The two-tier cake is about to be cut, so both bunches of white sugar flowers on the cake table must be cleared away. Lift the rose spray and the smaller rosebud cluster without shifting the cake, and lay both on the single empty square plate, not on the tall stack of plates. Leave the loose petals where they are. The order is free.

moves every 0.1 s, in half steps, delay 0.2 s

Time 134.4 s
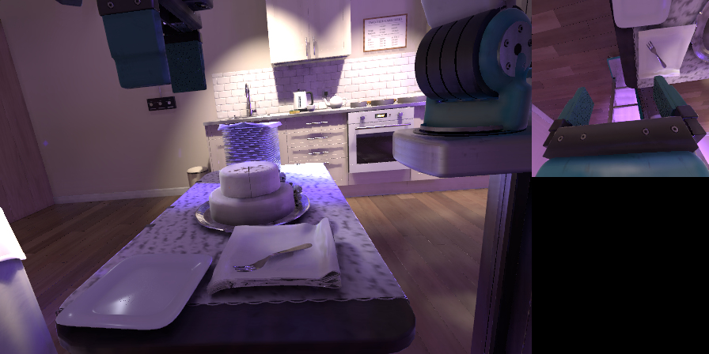C514 R479494321500600500507500600094e544409344

hold
R502504515500496500500
R508510540500492500500
R513516567501486502500
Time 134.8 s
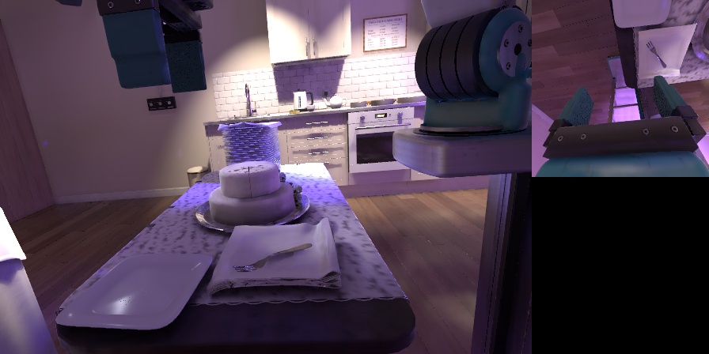C514 R479494322500600500506500600094e544409345

R519520587501482502500
R522524599503478501500
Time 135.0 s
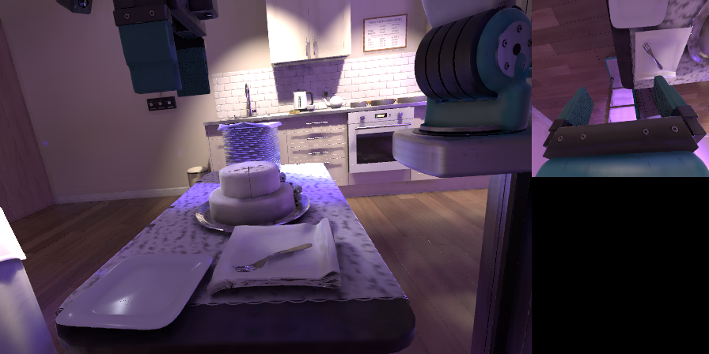C514 R480496328500600500501500600094e546408347

R522526604503478501500
R522526604503476501500
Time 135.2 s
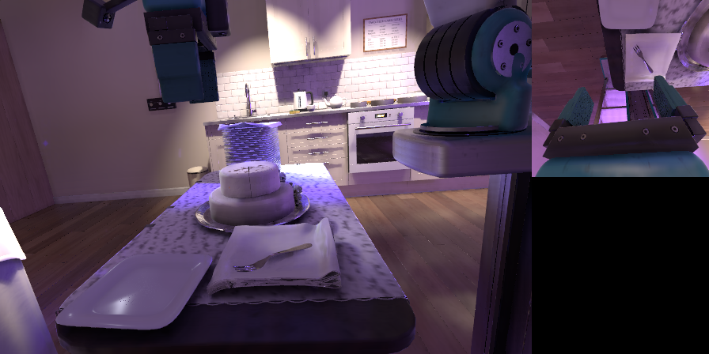C514 R482498339499600501494499600094e547407350

R520526601503478501500
R521524602503478501500
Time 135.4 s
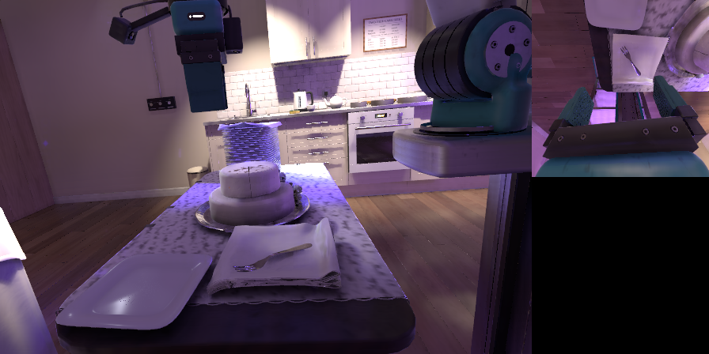C514 R484501347499600501487499599094e548407352

R521526605503478501500
R521526605503478501500
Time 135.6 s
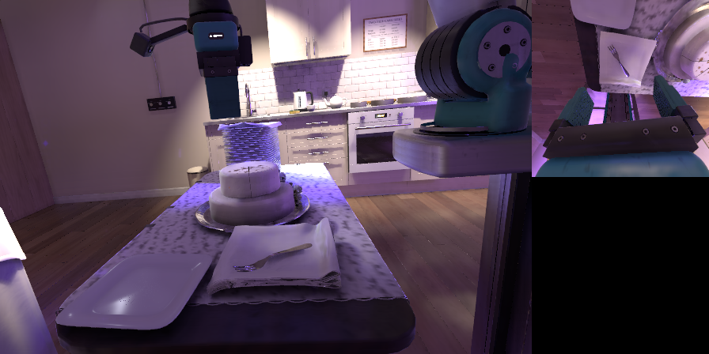C514 R486503357499600501479498598094e549406355

R521526602503478501500
R521524602503478501500
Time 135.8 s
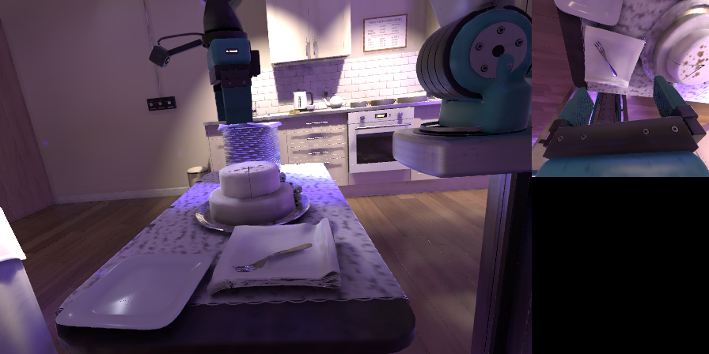C514 R488506369498600502471498596094e549406358

R521526602503478501500
R521526602504478500500
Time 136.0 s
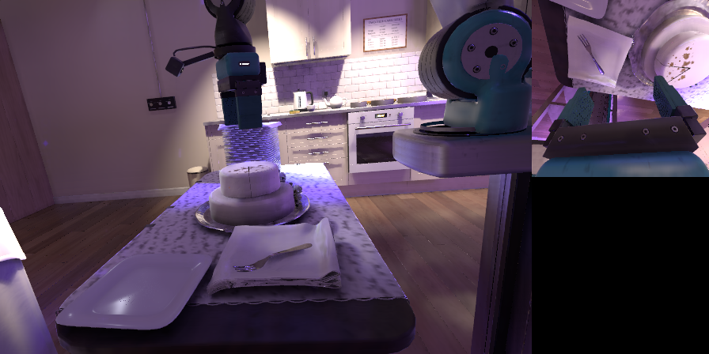C514 R490509379498600502464497593094e548407361

R522526604504476500500
R520524603503476501500
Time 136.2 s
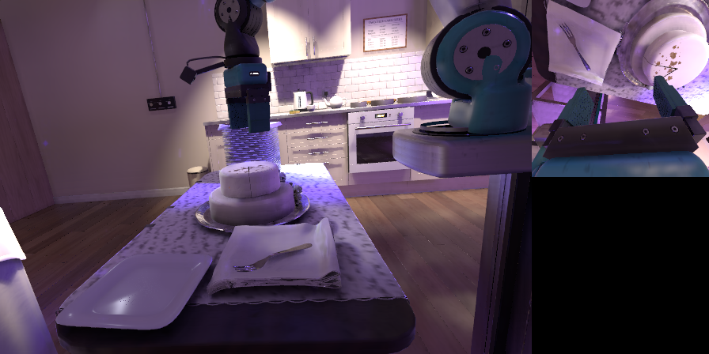C514 R492511390497600503456496590094e546408365

R520524603503478501500
R521526602503478501500
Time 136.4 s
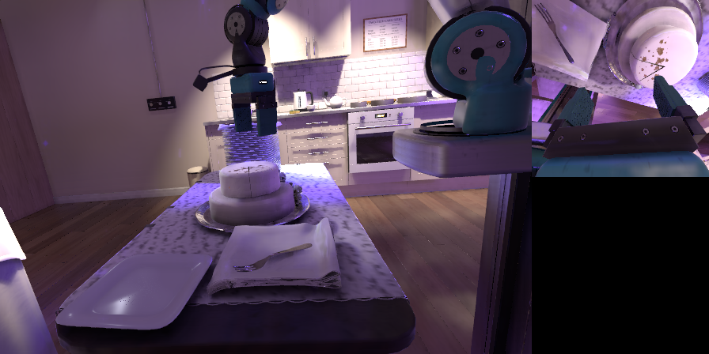C514 R494514401497600504448496586094e545409370

R521526602504478500500
R521526605504478500500
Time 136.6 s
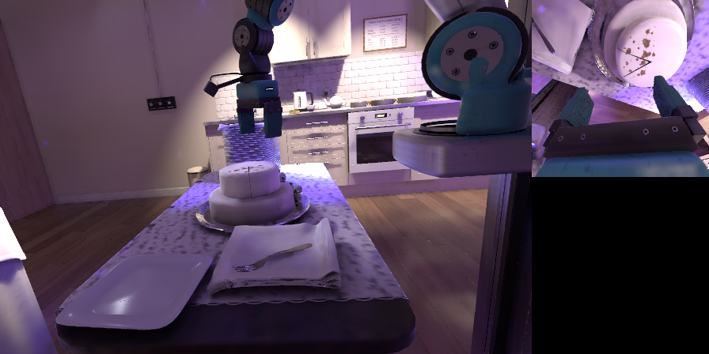C514 R496517412497600504442495581094e543411376

R521526605504478500500
R518532597503478501500
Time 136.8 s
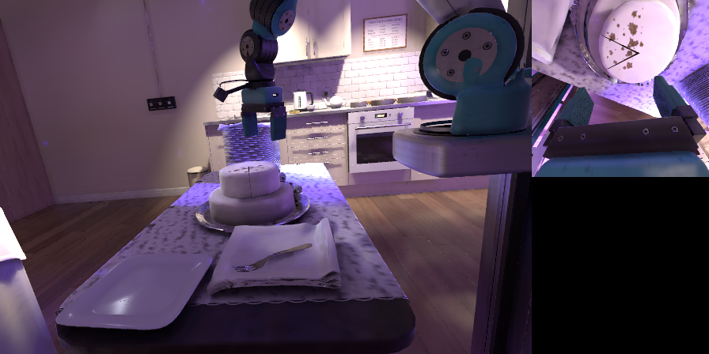C514 R499519422496600505435494576094e542413382

R516542587503482501500
R513550563503486501500
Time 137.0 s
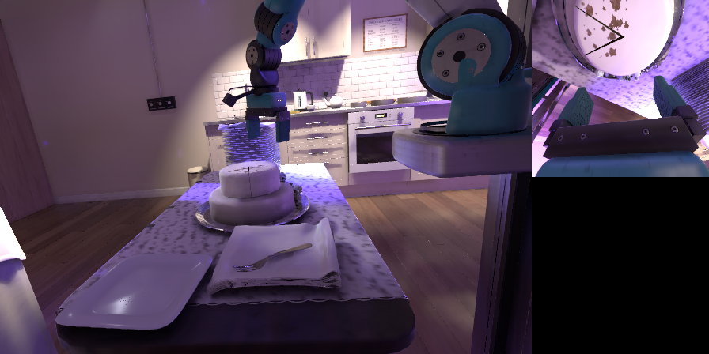C514 R501522433496600505429493570094e541416389

R507552534
R502538511
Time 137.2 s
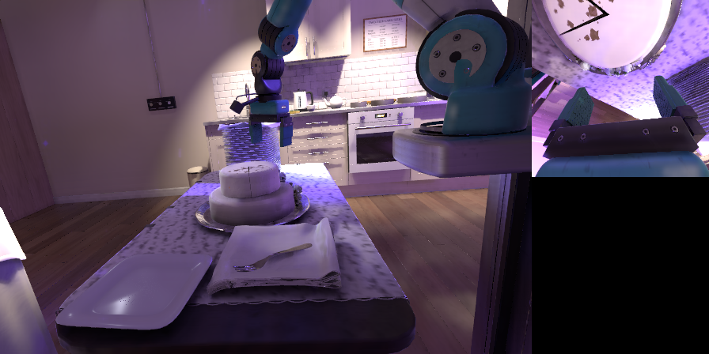C514 R502527442495600505425493566094e540420395

R499518503
hold
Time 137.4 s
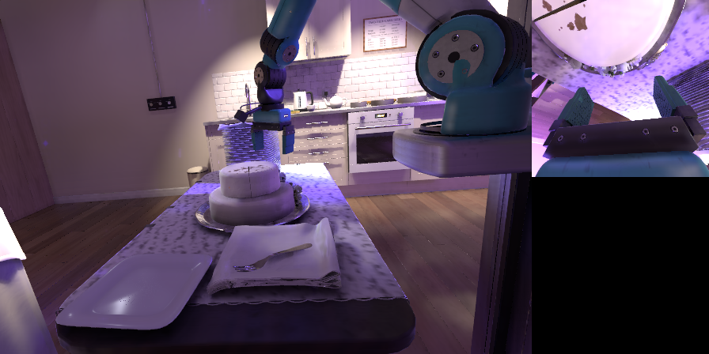C514 R503533444495600506424493564094e538425401

hold
hold
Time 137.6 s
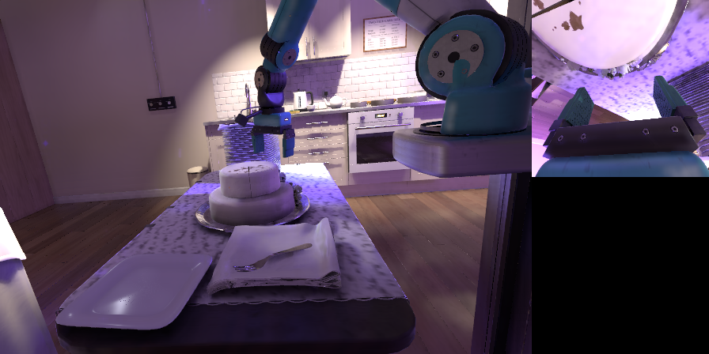C514 R503534445495600506424492564094e537425401

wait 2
R502518499
R503536501
R503548501
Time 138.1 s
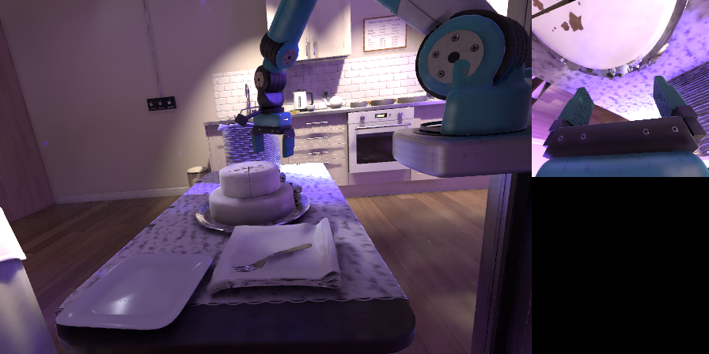C514 R503534445495600506424492564094e537426402

R500550500
R499546498
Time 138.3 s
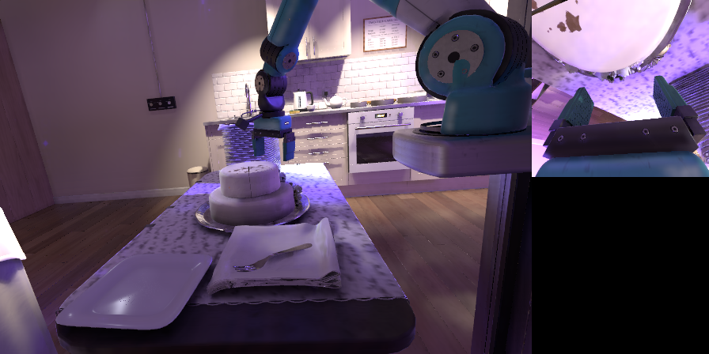C514 R503537445495600506424492564094e536427403

R500538500
R500526500
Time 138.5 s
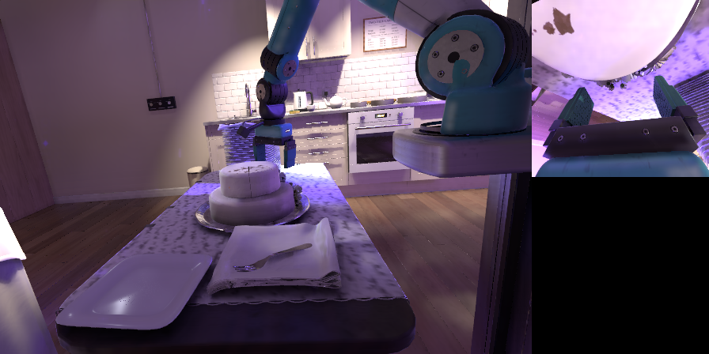C514 R503544445495600506424492564094e533431406

R500520500
R500512500
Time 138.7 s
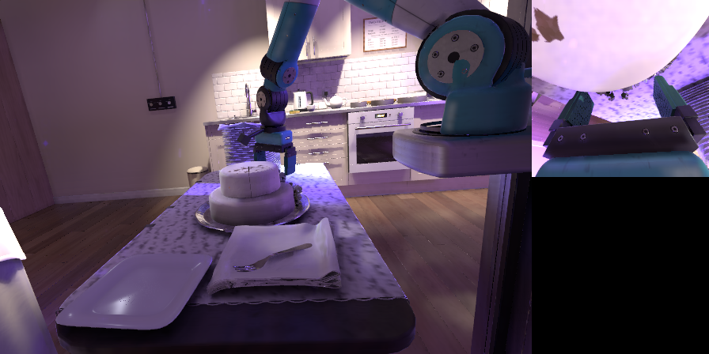C514 R503547445495600506424492564094e533432407

R500508500
R500504500
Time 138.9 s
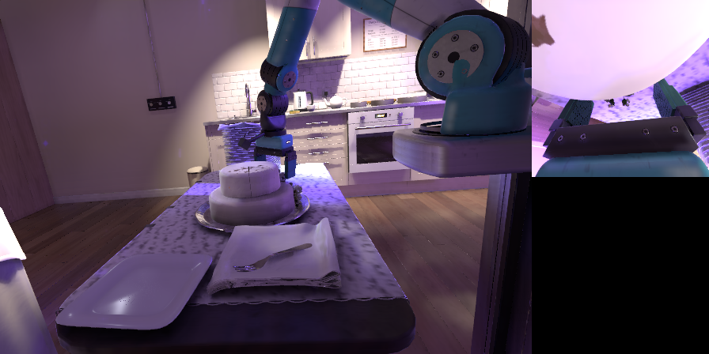C514 R503549445495600506424492564094e532434408

hold
R500500500500498500497
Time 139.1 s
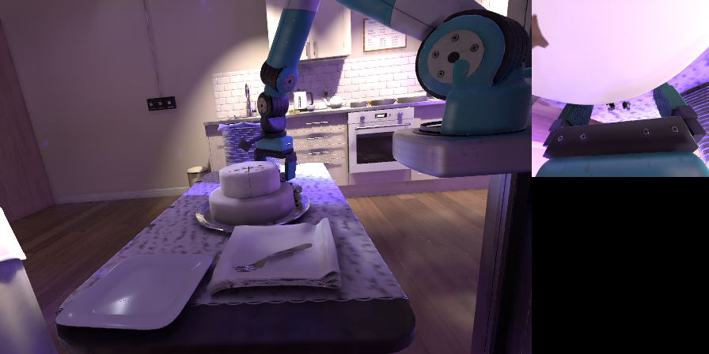C514 R503550445495600506424492564094e532434408

hold
R500500500500500500497
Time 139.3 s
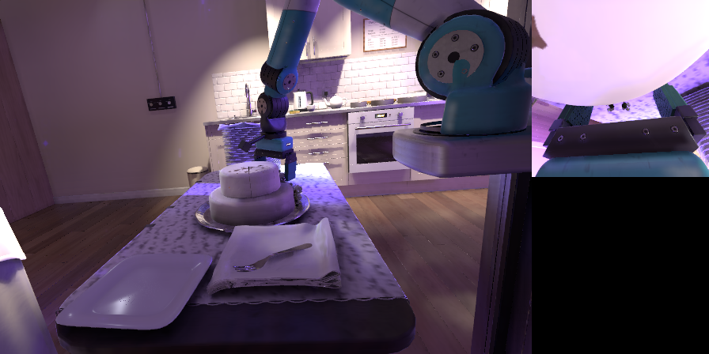C514 R503550445495600506424492564094e532435408

R500500500500500500497
R500500500500500500497
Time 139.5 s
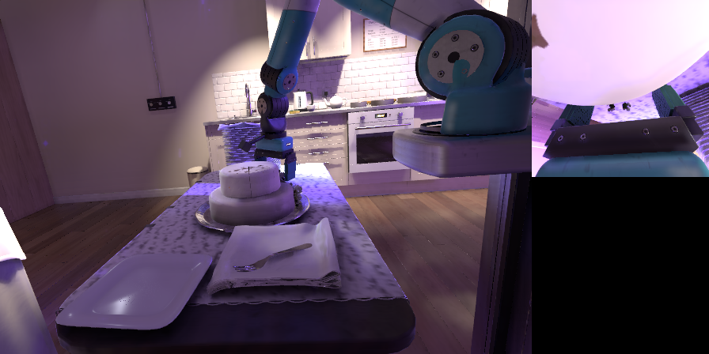C514 R503550445495600506423492564091e532435408

R500500500500500500497
R500500500500500500497
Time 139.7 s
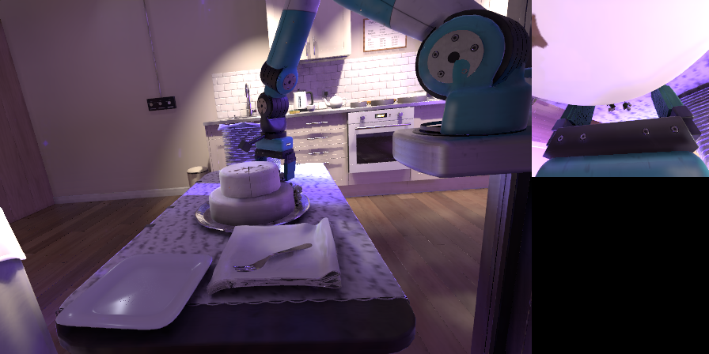C514 R503550445495600506423492564088e532435408

hold
R500500500500500500497
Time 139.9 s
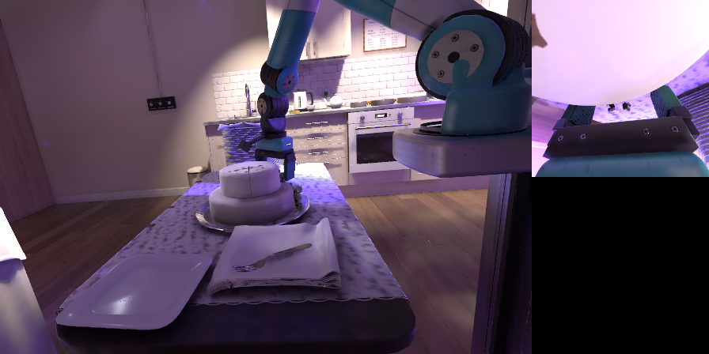C514 R503550445495600506423492564086e532435408

hold
R500500500500500500497
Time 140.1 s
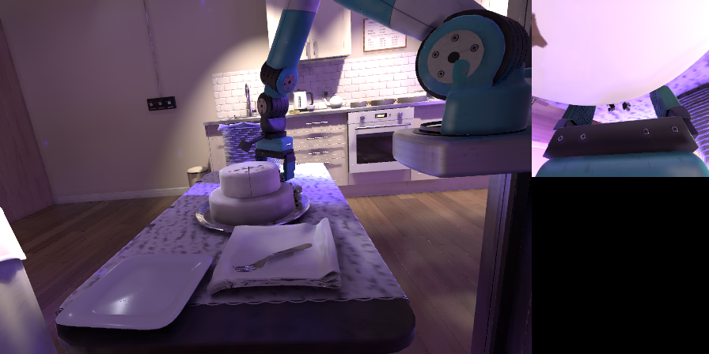C514 R503550445495600506423493564085e532435408

hold
R500500500501500502497
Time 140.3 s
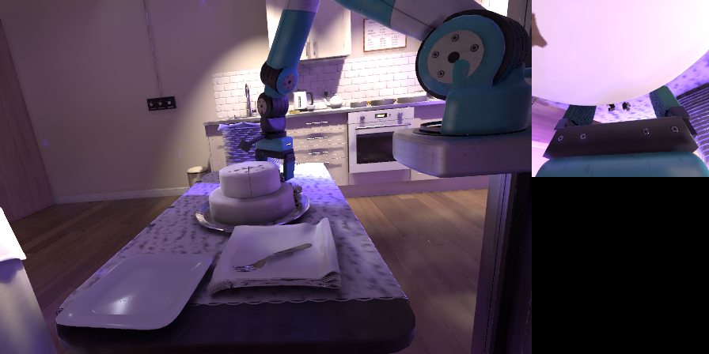C514 R503550445495600506423493564083e532435408

hold
R500500500500500500497
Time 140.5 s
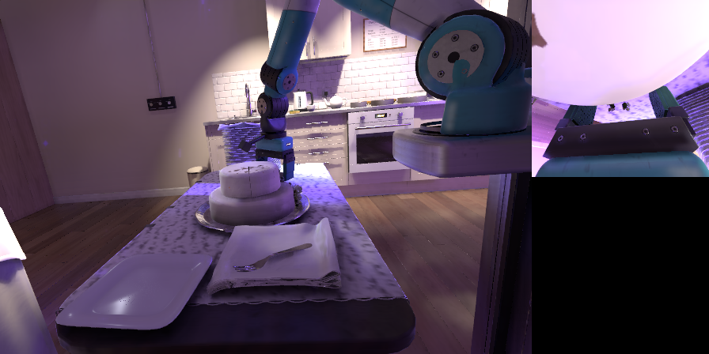C514 R503550445495600506423493564081e532435408

hold
R500500500500500500497
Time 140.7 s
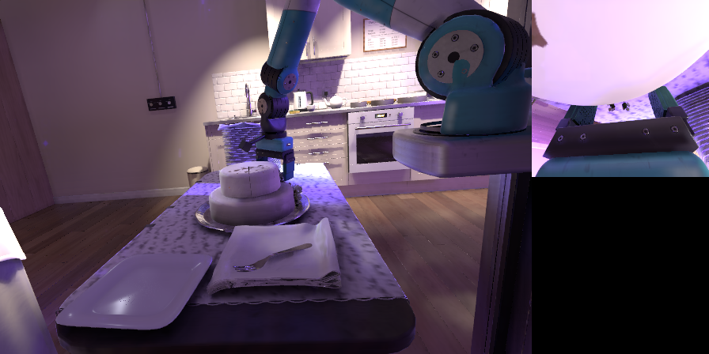C514 R503550445495600506423492564080e532435408

hold
R500498500
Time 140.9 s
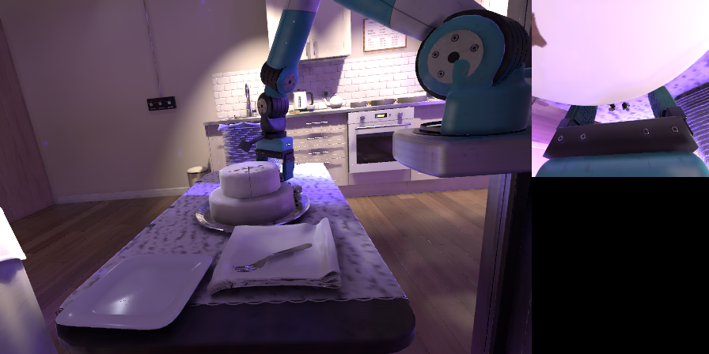C514 R503550445495600506423492564079e532435408

R503486501
R504470502500500500497
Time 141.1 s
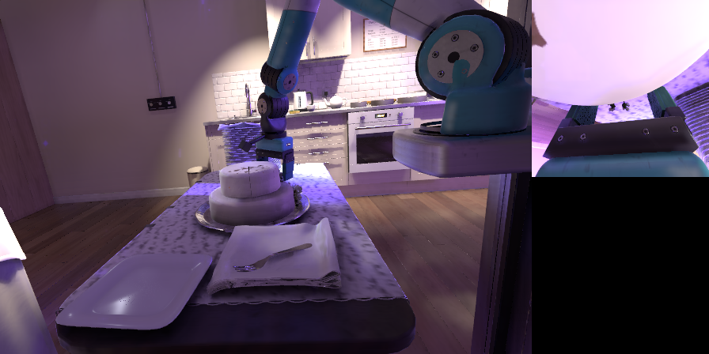C514 R503550445495600506423492564077e532435408

R505442504500500500496
R502416503500500500508
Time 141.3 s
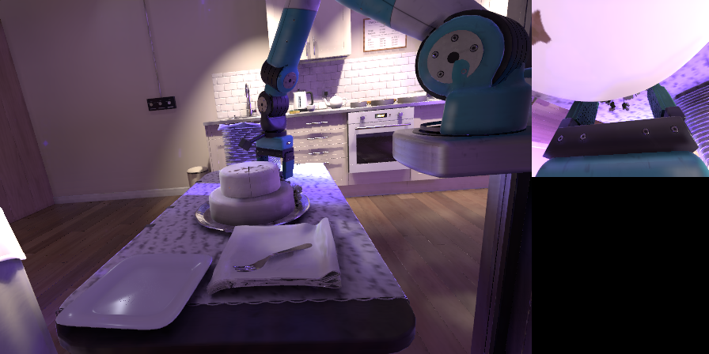C514 R503548445495600506423492564077e532434408

R496398493500504500500
R486398478499508498508
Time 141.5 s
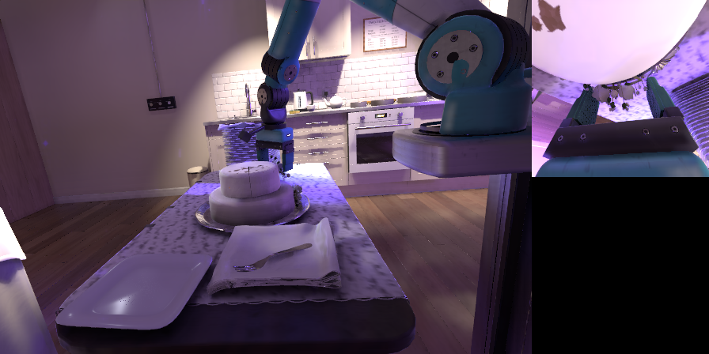C514 R504539445495600506423492564075e536428404

R470424452499516498500
R453454425497522499500
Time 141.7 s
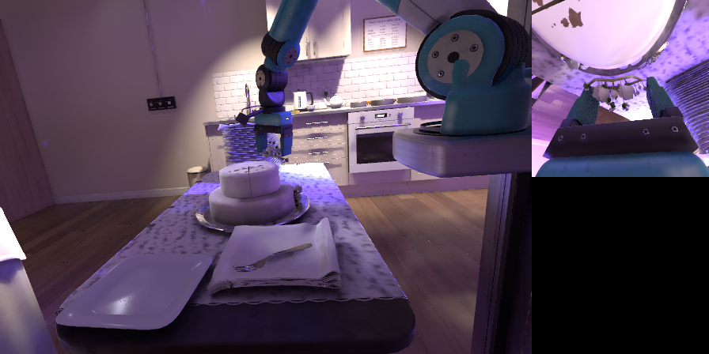C514 R503531444495600506425492565075e538425401

R441482409496526500500
R438494404496528500500
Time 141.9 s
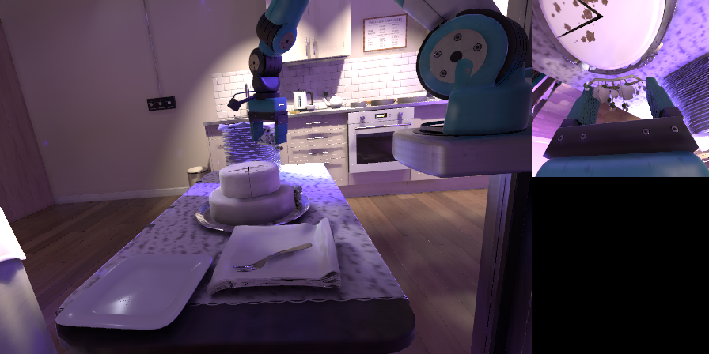C514 R500523439496600506429492570074e539420395

R439500406496530500500
R438502404496530500500
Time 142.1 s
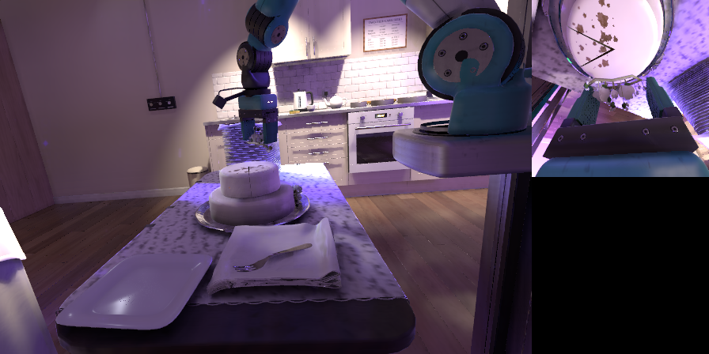C514 R493522429496600505436493577074e538418389

R437500403497530499500
R441502405497528499500
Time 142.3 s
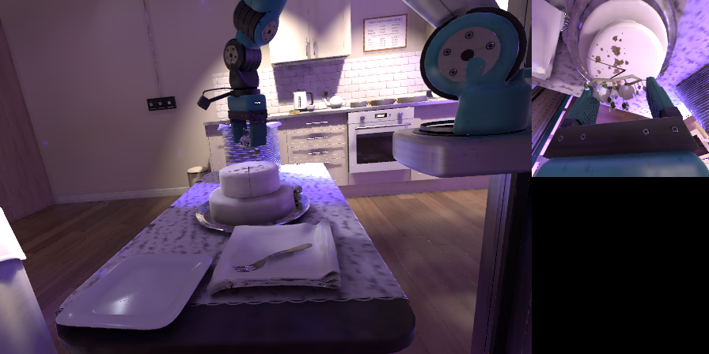C514 R485522416497600504448495585074e533418382

R437506403498530501500
R440510408497528502500
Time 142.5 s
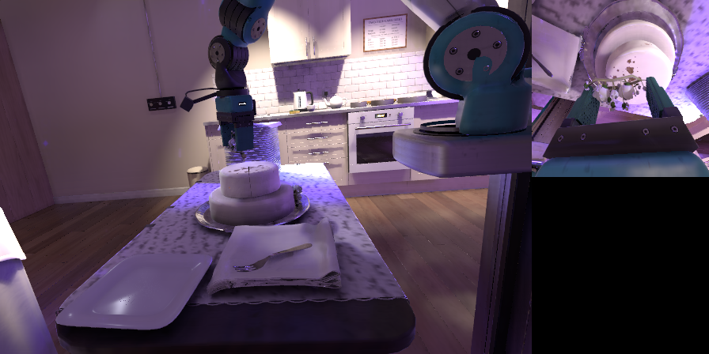C514 R481522408498600504455495589074e532418380

R439514406496528500500
R439518406497528499500
